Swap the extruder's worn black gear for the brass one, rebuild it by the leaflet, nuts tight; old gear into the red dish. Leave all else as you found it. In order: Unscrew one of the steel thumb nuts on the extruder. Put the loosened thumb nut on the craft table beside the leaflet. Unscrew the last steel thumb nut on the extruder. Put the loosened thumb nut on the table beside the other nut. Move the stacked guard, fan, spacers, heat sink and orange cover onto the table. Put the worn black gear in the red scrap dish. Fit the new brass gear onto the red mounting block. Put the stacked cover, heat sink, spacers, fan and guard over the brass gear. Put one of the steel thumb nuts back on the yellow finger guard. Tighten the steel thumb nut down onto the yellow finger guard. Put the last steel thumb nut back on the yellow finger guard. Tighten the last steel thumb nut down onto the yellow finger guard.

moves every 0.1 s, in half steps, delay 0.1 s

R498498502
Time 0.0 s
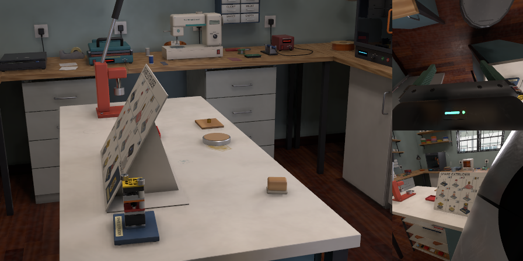C517 R411582406500600500486500599110e356472459

B501503500
B502509500
B505518500
B507528500
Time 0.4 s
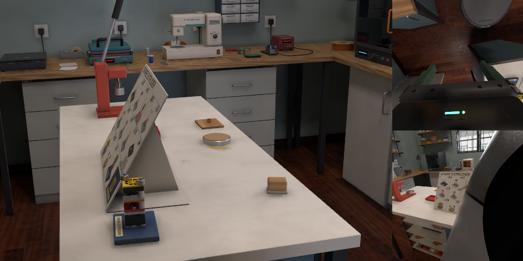C517 R411582408500600500486499599110e356471461

B509537500
B511544500
R500500502 B513551500
B515556500
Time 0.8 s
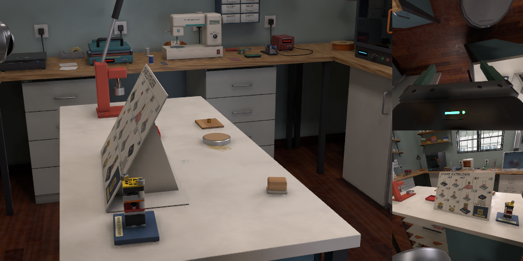C517 R413582426500600500486500599110e358471477

B516560500
B517563499
B517565499
B517566500
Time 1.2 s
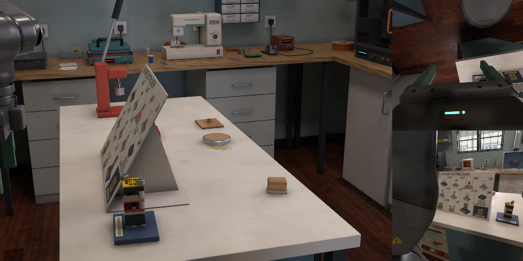C517 R417582454500600500486500599110e361471503

B516565500
B516562500
B515558500
B514553500
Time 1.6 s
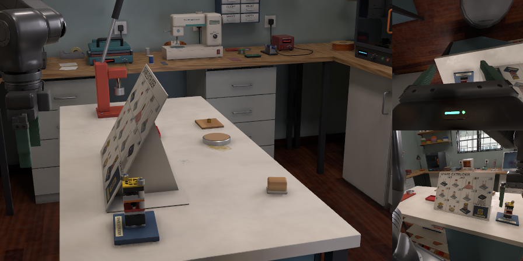C517 R420582483500600500486500599110e365472532

B512547500
B510540500
B508532500
B506523500
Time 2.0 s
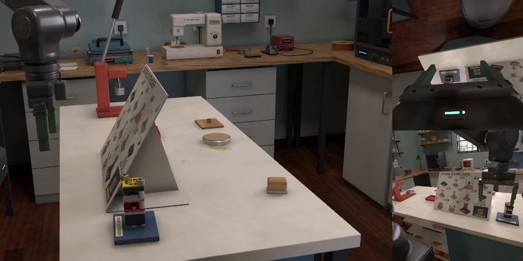C517 R422582503500600500486500599110e367472554

B504514500
hold
hold
R500500498500504500460 B500500500
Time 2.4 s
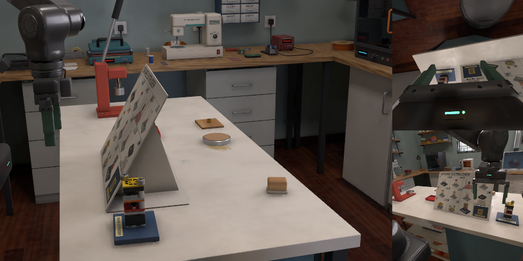C517 R423582508500600500486500599110e368472561

R510498496500528500460
R522498495500554500460
R533500490500574498460
R539500486500586498476
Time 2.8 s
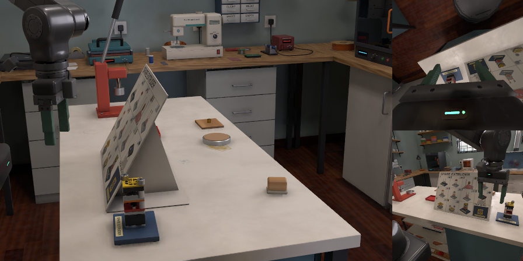C517 R427582507500600500515500599073e370472560

R539498486500592500500
R539498486500592500500
R539500486500592500500
R539500486500592500500
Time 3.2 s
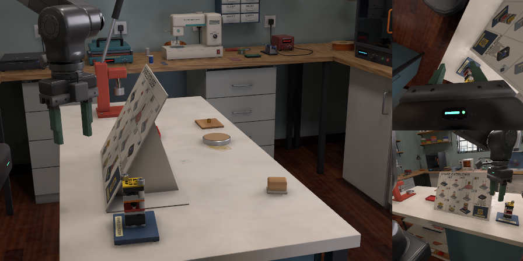C517 R436582503500600500575500567060e376475557

R537498488500592500500
R537498488498592498500
R539498488498592498500
R539498486500592500500
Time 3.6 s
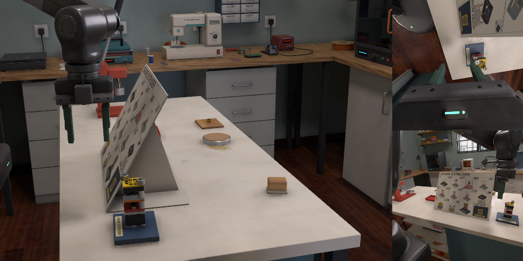C517 R444582500500600500600500502060e383479554

R539498486500592500500
R539498486500592498500
R537498488500592498500
R537500488500592500500
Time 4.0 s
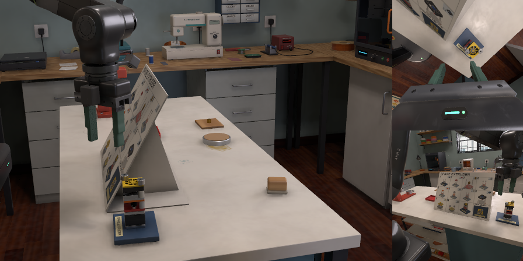C517 R453582496500600500578500437060e389483551

R535508488500590500500
R529514489498588500500
R516518493498570500500
R508520498500550498500
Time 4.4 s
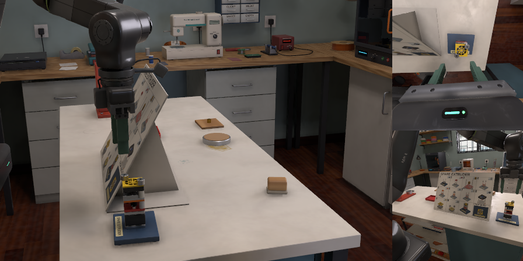C517 R461585494499600500522500402060e396488548

R502516500500530498500
R498510502500514500500
hold
hold
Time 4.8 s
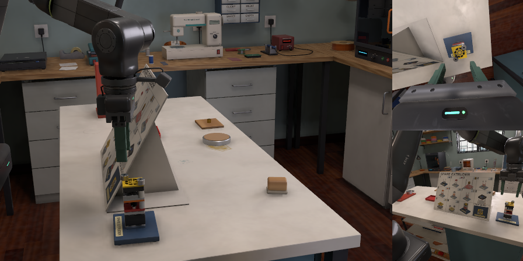C517 R461588493499600500502500400060e398490547

hold
hold
hold
R496496502
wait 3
R498516506500502498465
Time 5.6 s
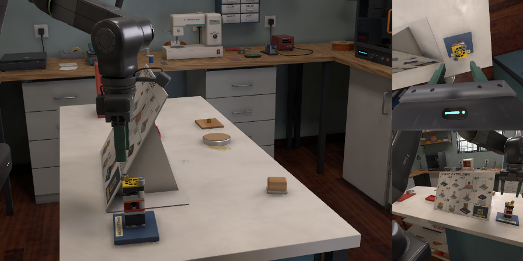C517 R461588493499600500502500400060e397490547

R496534508
R496544508
R498542506
R498534504
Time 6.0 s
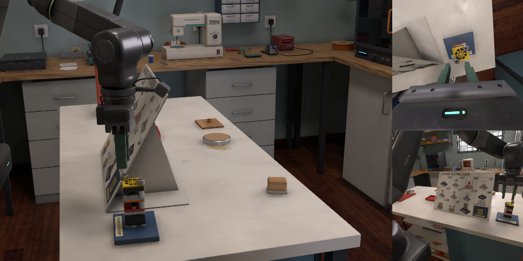C517 R461594494500600501502501400025e399491547

R496526504
R498516504
R498508502
hold
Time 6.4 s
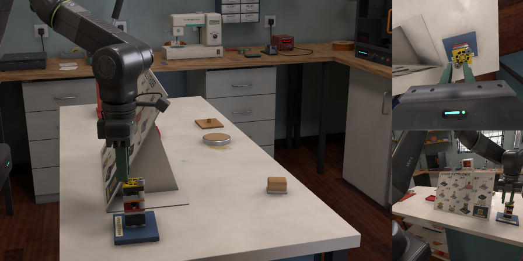C517 R461601495500600500502500400025e401493546

R498500500
R498498502500500500483
hold
hold
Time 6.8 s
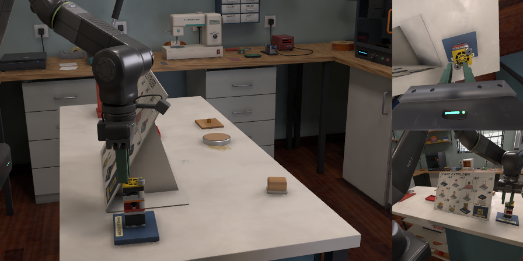C517 R461601495500600501502501400025e401493546

hold
hold
hold
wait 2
R500498502498452500500
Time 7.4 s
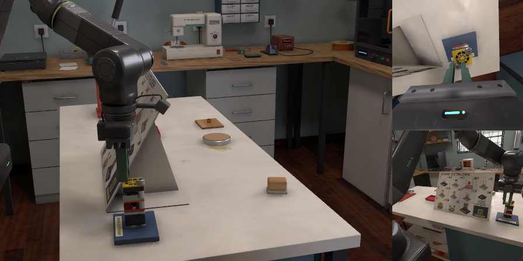C517 R461601495500600500502500400015e401493546

R500498502498406500500
R500498502500390500500
R500498502500388500500
R500498502500388500500
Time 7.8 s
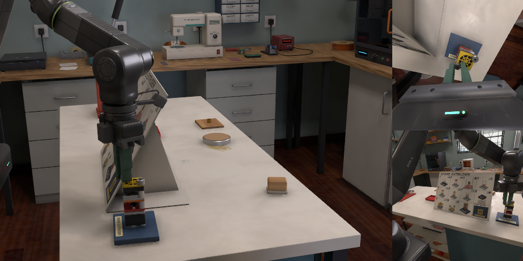C517 R461601495500600500563500422015e401493546

R500498502500388500500
R500498502500388500500
R500498502500388500500
R500498502500388500500
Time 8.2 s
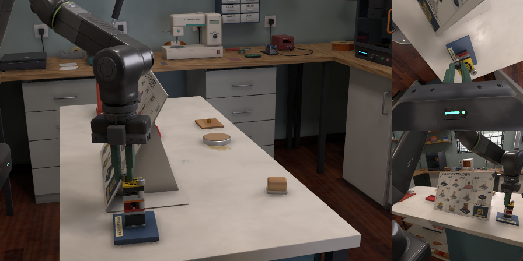C517 R461601494500600500600500496015e401493546

R500498504500388500500
R500498504500390500500
R500498504500390500500
R500498504500388500500
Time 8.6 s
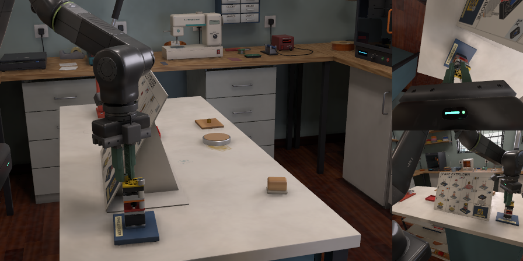C517 R461601494500600500569500572015e401493546

R498498504500388500500
R498498504500390500500
R498498504500390500500
R498498504500388500500
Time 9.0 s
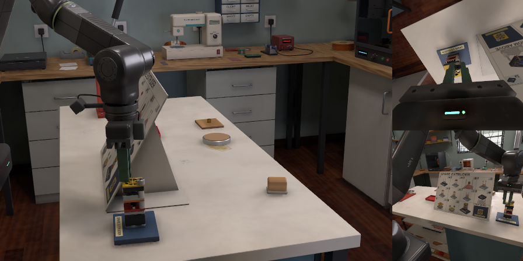C517 R461601495500600500492500600015e401493546

R498498504498388500500
R498498504498390500500
R498498502500390500500
R498498502500388500500
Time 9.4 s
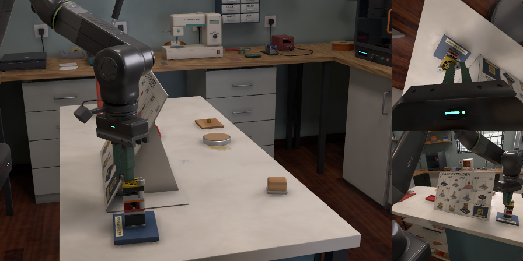C517 R461601495500600500420500560015e401493546

R498498502500388500500
R498498502500388500500
R498498502500390500500
R498498502500390500500
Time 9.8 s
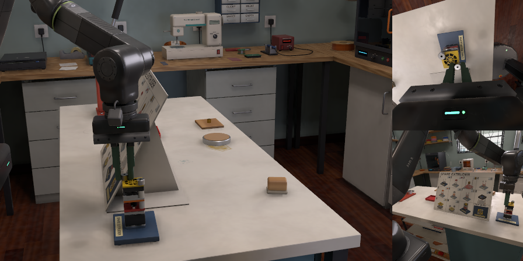C517 R461601495500600500402500479015e401493546

R498498502500396500510
R498498502500432500506
R498498502500472500500
hold
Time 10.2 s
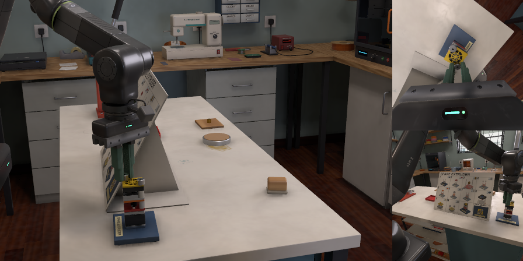C517 R461601495500600500432500426015e401493546

R500498502500508500500
R498498502500550500500
R498498500500594498500
R498498500500614498500
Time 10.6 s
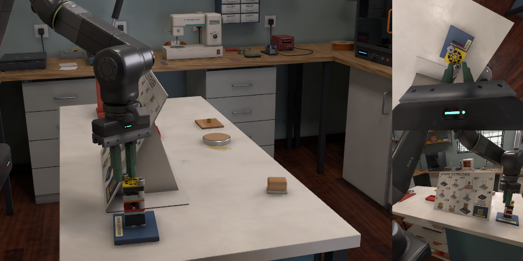C517 R461601495500600500416500445021e401493546

R498498502500616500500
R498498502500616502500
R498498502500618500500
R498498502500618500500
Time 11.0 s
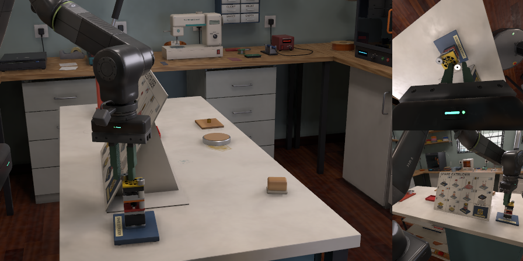C517 R461601495500600500405500530021e401493546

R498498502500616500500
R498498500500616500500
R498498502500618500500
R498498502500618500500
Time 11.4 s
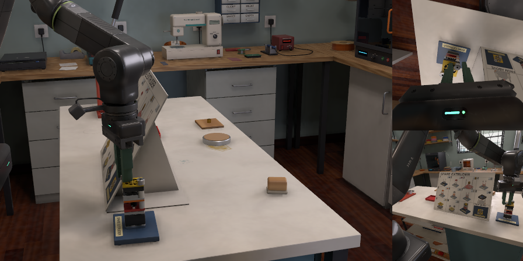C517 R461601495500600500464500593021e401493546

R498498502500616500500
R498498500500616500500
R498498502500618500500
R498498502500618500500
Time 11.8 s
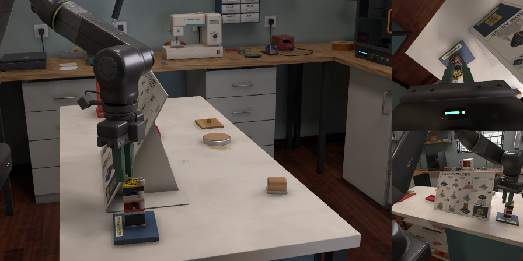C517 R461601495500600500550500587021e401493546

R498498502500616500500
R498498500500616500500
R498498502500618498500
R498498502500618498500
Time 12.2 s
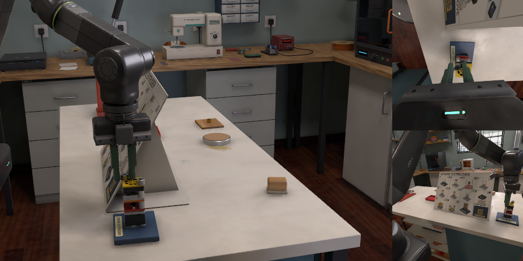C517 R461601495500600500599500515021e401493546

R498496502500616500500
R498498502500616500500
R500498502500616500500
R500498500500618500500
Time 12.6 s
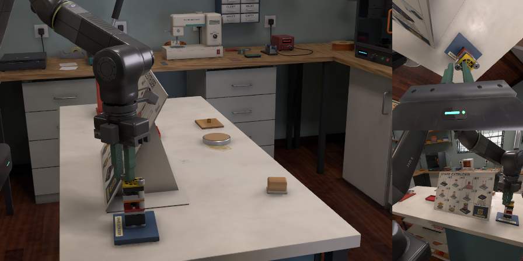C517 R461601495500600500574500433021e401493546

R498498500500618500500
R498498502500616500500
R498498502498608500489
R498498502498570500500
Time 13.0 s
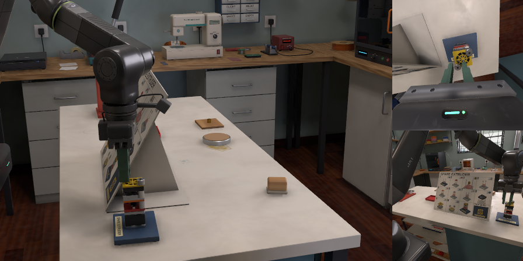C517 R461601495500600500495500400021e401493546

R498498502500530500500
hold
hold
hold
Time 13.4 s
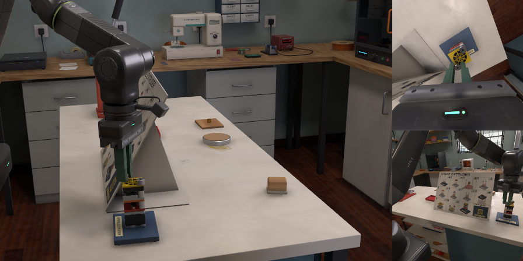C517 R461601495500600500472500404014e401493546

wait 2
R498498502500454498500
R498498502500408498500
R498498502500392500500
R498498502500392500500
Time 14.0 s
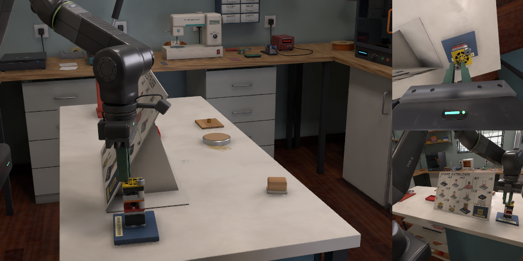C517 R461601495500600500507500400014e401493546

R498498502500392500500
R498498502500392500500
R498498502500390500500
R498498502500390500500
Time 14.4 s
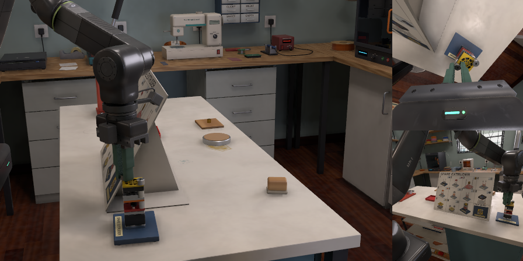C517 R461601495500600500578500437014e401493546

R498498502500392500500
R498498502500392500500
R498498502500392500500
R500498502500392500500
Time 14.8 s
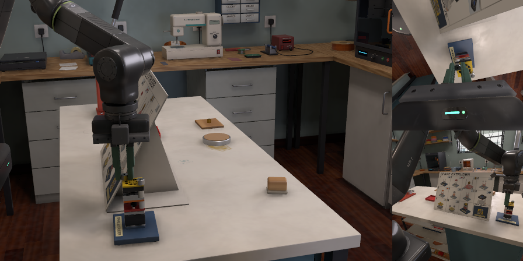C517 R461601495500600500599500515014e401493546

R500498502500390500500
R500498502500390500500
R500498502500392500500
R500498502500392500500
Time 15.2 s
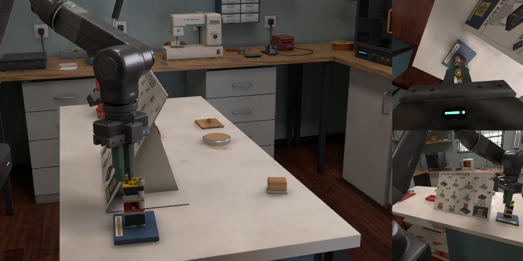C517 R461601495500600500555500583014e401493546

R500498502500390500500
R500498502500390500500
R500498502500392500500
R500498502500392498500
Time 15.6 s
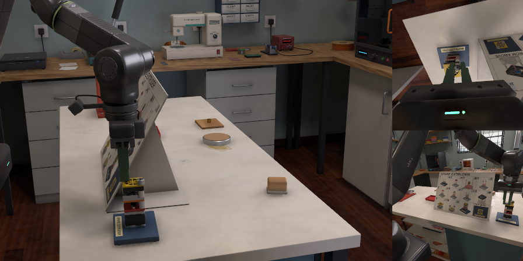C517 R461601495499600500476500597014e401493546

R500498502500392498500
R500498502500392500500
R500498502500390500500
R500498502500390500500
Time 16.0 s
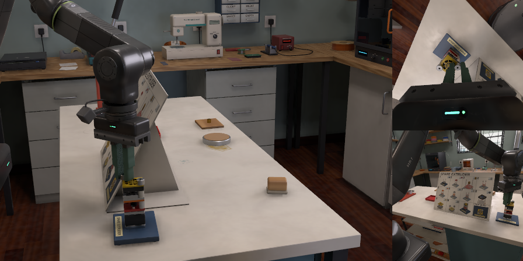C517 R461601495500600500412500548014e401493546

R500498502500392500500
R500498502500392500500
R500498502500392498500
R498498502500398498510
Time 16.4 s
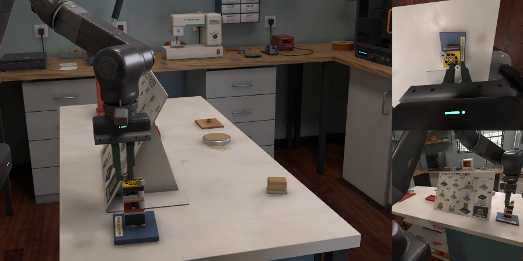C517 R461601495500600500405499468014e401493546

R498498502500434500507
R498498502500474500500
hold
R498498502500498500500
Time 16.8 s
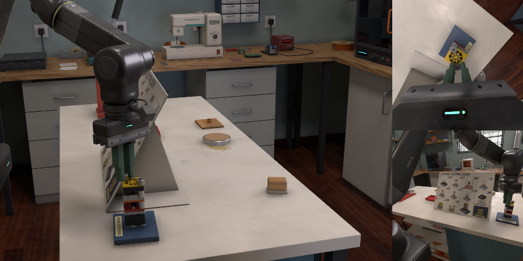C517 R461601495500600500433500426016e401493546

hold
hold
hold
hold
R498498502500550498500
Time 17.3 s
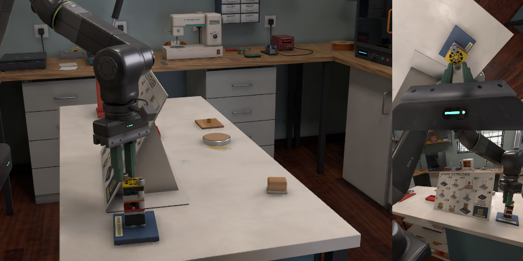C517 R461601495500600500434500425021e401493546

R498498502500600498500
R498498502500616500500
R498498502500616500500
R498498502500616500500
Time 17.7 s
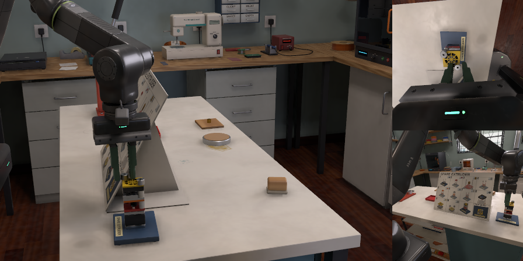C517 R461601495500600500401500486021e401493546

R498498502500618500500
R498498502500618500500
R498498502500616500500
R498498502500616500500
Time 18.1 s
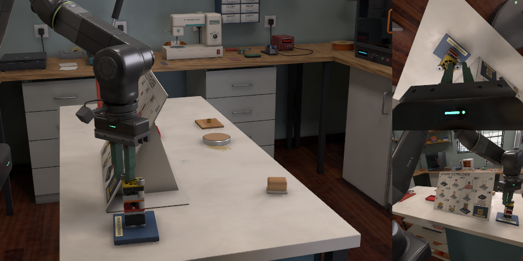C517 R461601495500600500427500568021e401493546

R498498502500618500500
R498498502500618500500
R498498500500616500500
R498498500500616500500
